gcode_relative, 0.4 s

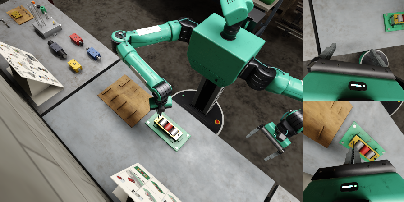R 516 -35 129, -1 -1 -100, -76 65 0, 4. L 359 439 196, 49 -15 -86, -31 -95 -1, 110. Base. Camera 917 257 1084, -38 -33 -86, -69 72 2

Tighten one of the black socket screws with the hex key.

T1 G91 G1 X-0.2 Y0.3 Z-6.9 A0.0 B0.1 C7.5 S0.0
